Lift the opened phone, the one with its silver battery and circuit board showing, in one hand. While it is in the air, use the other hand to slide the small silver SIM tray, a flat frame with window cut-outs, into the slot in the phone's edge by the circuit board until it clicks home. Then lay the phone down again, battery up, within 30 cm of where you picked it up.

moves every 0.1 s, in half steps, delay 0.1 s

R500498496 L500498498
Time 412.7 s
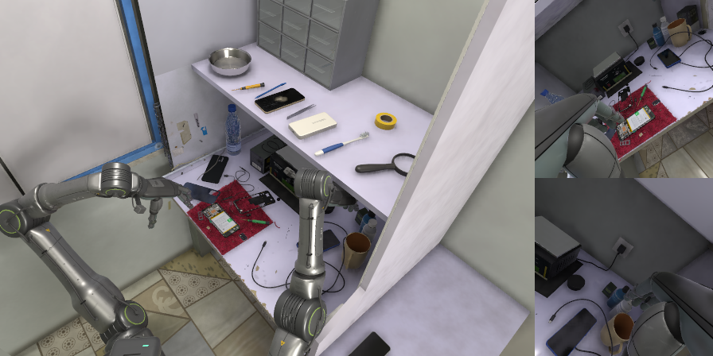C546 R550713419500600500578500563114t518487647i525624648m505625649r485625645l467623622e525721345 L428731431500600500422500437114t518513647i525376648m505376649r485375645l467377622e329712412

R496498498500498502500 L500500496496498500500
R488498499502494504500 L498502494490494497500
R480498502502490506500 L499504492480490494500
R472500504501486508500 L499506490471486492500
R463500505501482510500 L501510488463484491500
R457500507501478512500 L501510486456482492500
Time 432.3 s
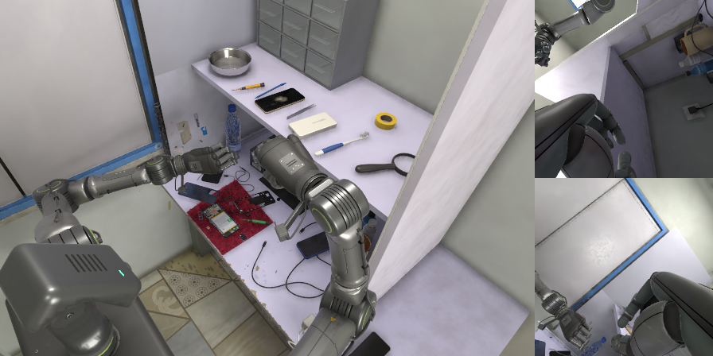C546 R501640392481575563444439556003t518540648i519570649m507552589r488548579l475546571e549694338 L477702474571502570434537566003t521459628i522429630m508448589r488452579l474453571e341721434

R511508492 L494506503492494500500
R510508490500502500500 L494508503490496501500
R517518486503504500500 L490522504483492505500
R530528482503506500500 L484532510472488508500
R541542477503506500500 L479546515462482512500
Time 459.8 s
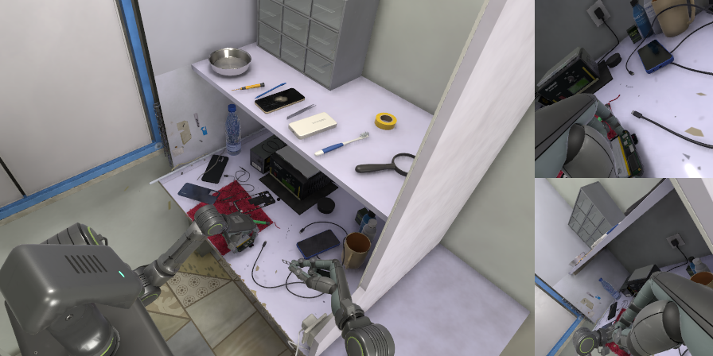C546 R522700366416527547549502587000t519548648i520561649m507552581r488549572l474548566e537760280 L487778435501600501423502436043t518486647i517401649m508448582r488452573l475453566e404775389

hold
Lm500500496r500499497l500500497
hold
Lt503458490m500499497r500499497l500499498
L497500500
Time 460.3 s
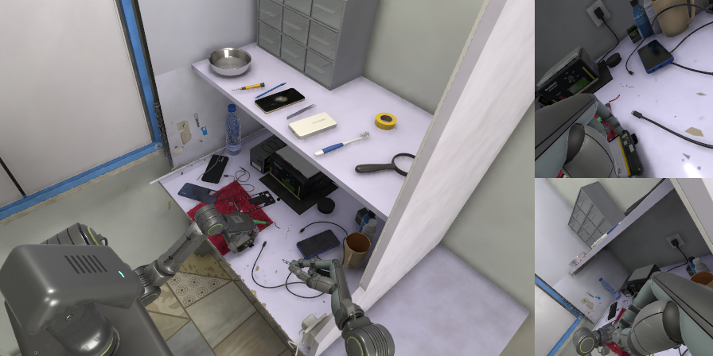C546 R522700366416527547549502587000t518548648i520561650m507552581r488549572l474548566e537760280 L487778435501600501423502436044t518486647i517401649m508448576r488451569l474452562e404775389

L497496500
L499490501501498499500m500499499r499498499l500499499
L500484500
L500478500
L500472500
L499468501
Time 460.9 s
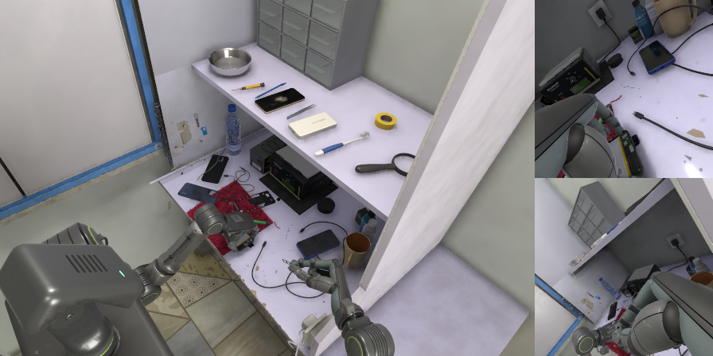C546 R522700366416527547549502587000t518548648i520561650m507552581r488549572l474548566e537760280 L487777436502600502424502435045t518486648i517401649m508446574r488449567l474450561e405774389

L497464503
L496462504
L494460503
L493460504
L493460507
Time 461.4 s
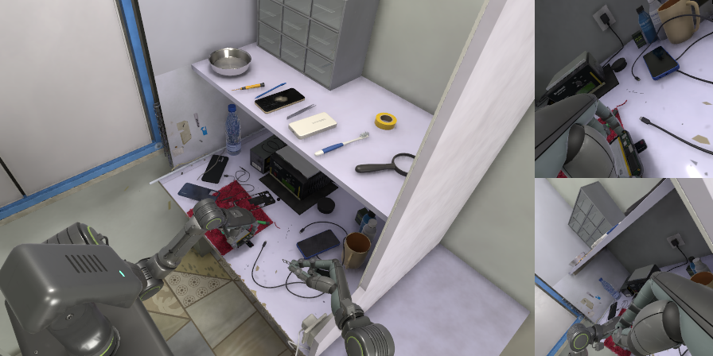C546 R522700366416527547549502587000t518548648i520561650m507552581r488549572l474548566e537760280 L486770436502600502424503435045t518486648i517402649m508446574r488449567l474450561e405772395

L491460508
L490460510
L489460511
L487460513
L484458515
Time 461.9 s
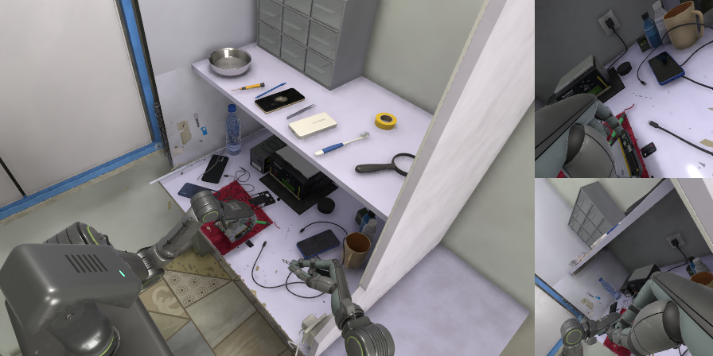C546 R522700366416527547549502587000t518548648i520561650m507552581r488549572l474548566e537760280 L485763438502600502424503435045t518486648i517402649m508446574r488449567l474450561e405769403

L478452521
L474446528
L468440533
L464432538
L463424542
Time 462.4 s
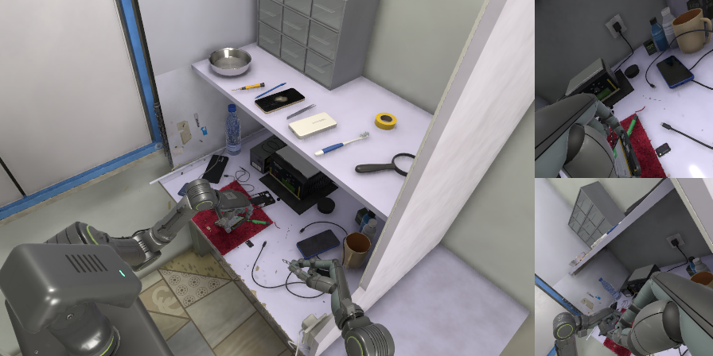C546 R522700366416527547549502587000t518548648i520561650m507552581r488549572l474548566e537760280 L481755443502600502424503435045t518486648i517402649m508446574r488449567l474450561e400761417

L463412542
L463402542
L465390536t502457490i506544489
L473384529499504499500
L497390503494514494500
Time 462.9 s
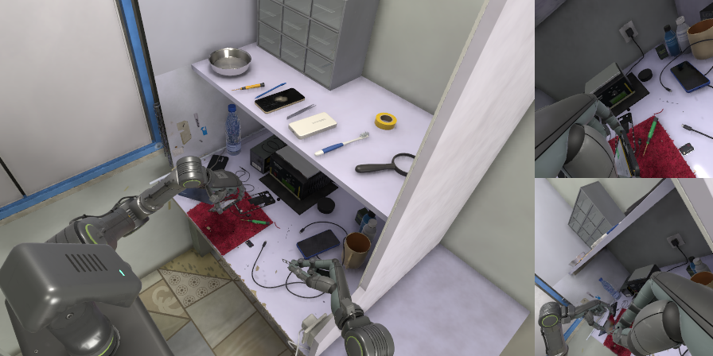C546 R522700366416527547549502587000t518548648i520561650m507552581r488549572l474548566e537760280 L474738451502600502424503435045t518486648i518402649m508446574r488449567l474450561e389741439

L525400471489524491500
L549416441486532488500
L561426425485536487500
L565434415486540486500
L562436409485540484500t506457490
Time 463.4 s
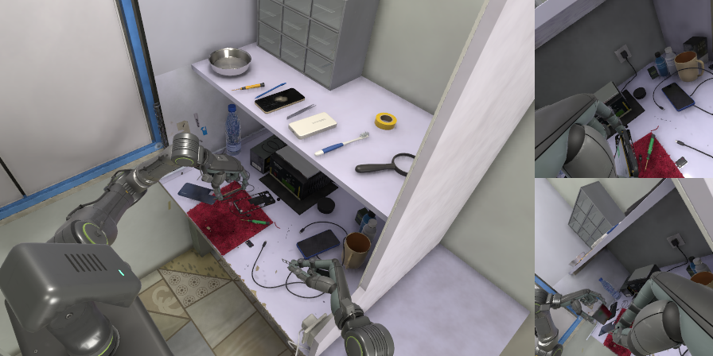C546 R522700366416527547549502587000t518548648i520561650m507552581r488549572l474548566e537760280 L478720446507600495415503447044t515486647i520401649m508446574r488449567l474450561e391724451

L558434405486542486500
L553432402488542484500
L548430400489544486500
L541430399489546486500
L536428399489546486500t506457489
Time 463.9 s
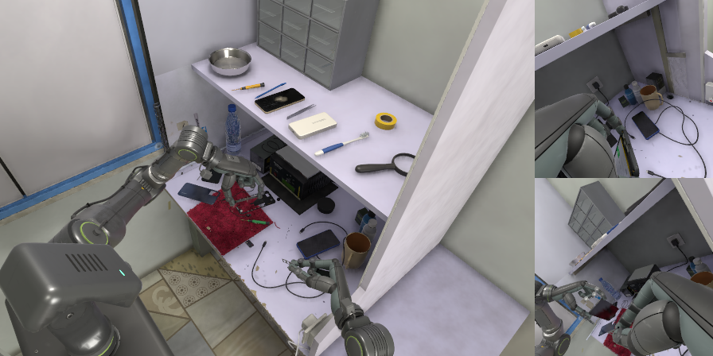C546 R522700366416527547549502587000t518548648i520561650m507552581r488549572l474548566e537760280 L490708428514598484405509472045t517486648i520402649m508446574r488449567l474450561e406722452

L530426396490548487500
L523426394490548487500
L517426394493548487500
L509428397493548487500
L503430402495546489500
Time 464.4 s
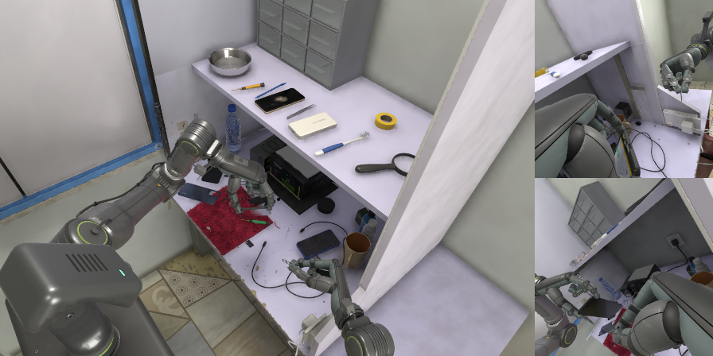C546 R522700366416527547549502587000t518548648i520561650m507552581r488549572l474548566e537760280 L495694408515595473401516502045t518486648i520402649m508446574r488449567l474450561e423717452

L496436409496544490500
L491440416496542490500t505457489
L490448423497538491500
L488452433497534494500
L488458442499530496500
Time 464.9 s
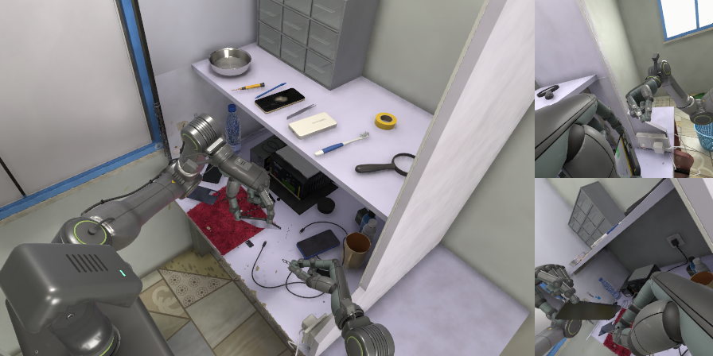C546 R522700366416527547549502587000t518548648i520561650m507552581r488549572l474548566e537760280 L495682391513593467407523529045t519486648i520402649m508446574r488449567l474450561e437711450

L487464449499526496500
L487470457499522496500
L489476466499518496500
L492484477
L496490487
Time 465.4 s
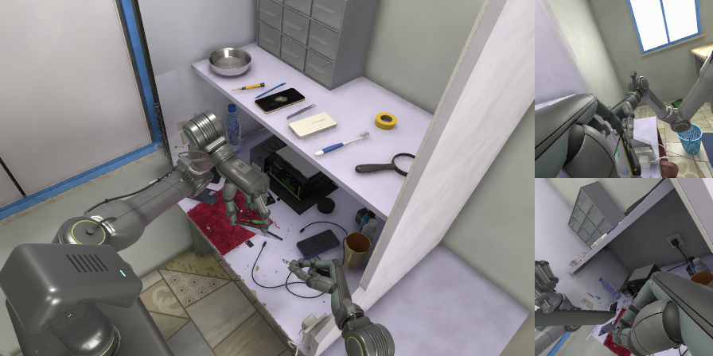C546 R522700366416527547549502587000t518548648i520561650m507552581r488549572l474548566e537760280 L492676381509593464414526545045t519486648i520402649m508446574r488449567l474450561e446706449

hold
hold
hold
hold
hold
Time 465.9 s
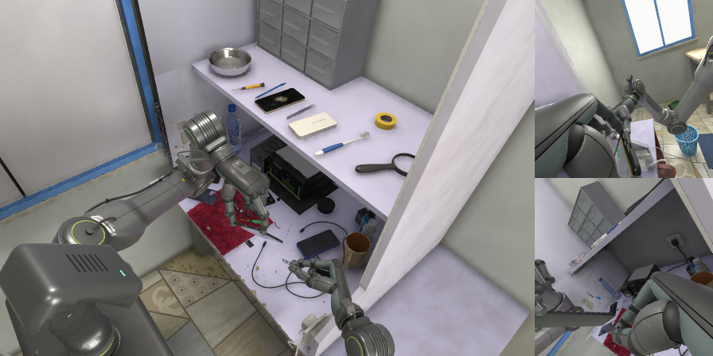C546 R522700366416527547549502587000t518548648i520561650m507552581r488549572l474548566e537760280 L492675380509593464415526547045t519486648i520402649m508446574r488449567l474450561e447706448

L499496496
hold
Lt505457489
hold
hold
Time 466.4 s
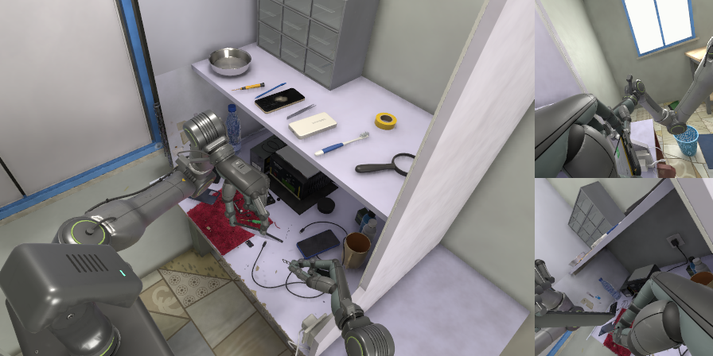C546 R522700366416527547549502587000t518548648i520561650m507552581r488549572l474548566e537760280 L492675380509593464415526546045t520486648i520402649m508446574r488449567l474450561e447706448

R494496491501496501500 L497496494497502503500
R490494487501492501500 L496494490491502506500
R486492483500490503500 L493490484486504508500
R483490480500488503500 L493488482481504510500
R482488481500488503500 L490486479477504514500
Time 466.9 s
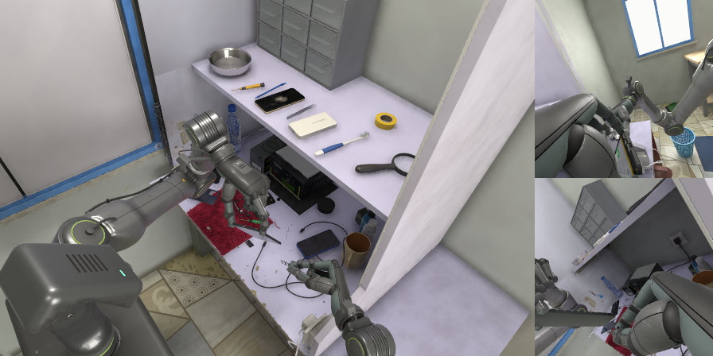C546 R521699365414526545547502588000t518548648i520561650m507552581r488549572l474548566e538760279 L492674379506592460415526546045t521486648i520402649m508446574r488449567l474450561e448706448

R481488480500486503500 L491486476473504515500
R483488480501486501500 L491486473471504516500
R483490480501486501500 L491486473471506516500
R482492484501488501500 L491486476474506517500
R480494488500490503500 L490488479477504514500
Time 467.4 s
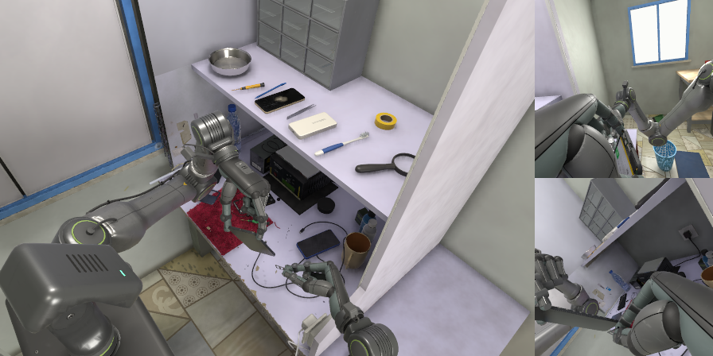C546 R518697361411525537539503592000t518548648i520561650m507552581r488549572l474548566e540759278 L490672374496584445414525545045t521486648i520402649m508446574r488449567l474450561e448710446

R480496494 L492490483480504511500t502457489
R482498498 L493492484484502510500
R484498501
R489500503
hold
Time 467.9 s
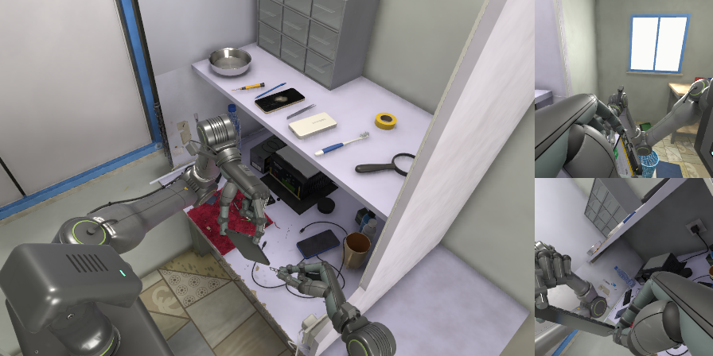C546 R514697360409524533535503594000t518548648i520561650m507552581r488549572l474548566e539759280 L488670370488575435413524544045t521486648i520402649m508446574r488449567l474450561e449713444

hold
hold
hold
R500498503506500497500
R501496507510498493500
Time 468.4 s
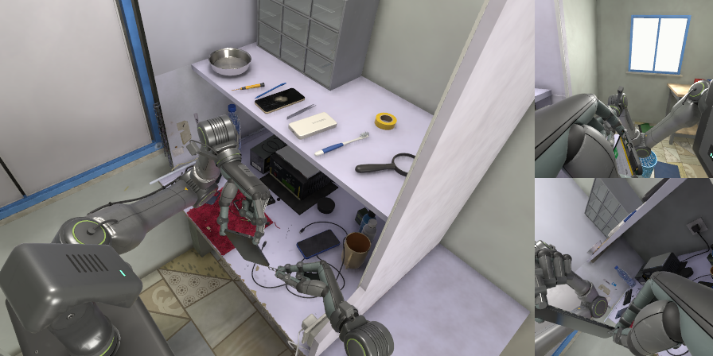C546 R514697361409524533535503594000t518548648i520561650m507552581r488549572l474548566e538760281 L488670370488575435413524544045t521486648i520402649m508446574r488449567l474450561e449713444

R504496513514498492500
R504494516516498490500
R501496516514500492500
R497496511511500495500
R496498507507500496500 Lt502457489i503544489
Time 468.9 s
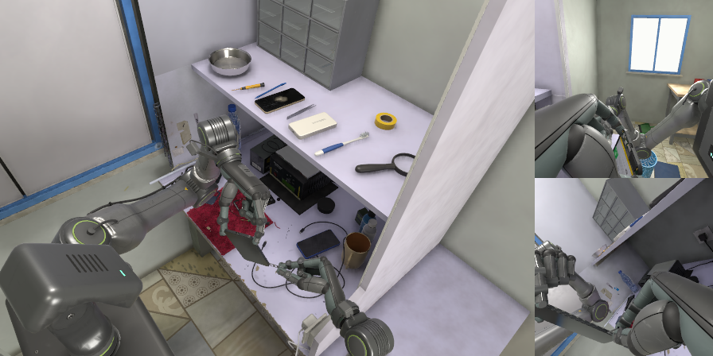C546 R515697363410525534534494594000t518548648i520561650m507552581r488549572l474548566e536760282 L488670370488575435413524544045t521486648i520402649m508446574r488449567l474450561e449713444

hold
hold
hold
hold
R499500501500496503500
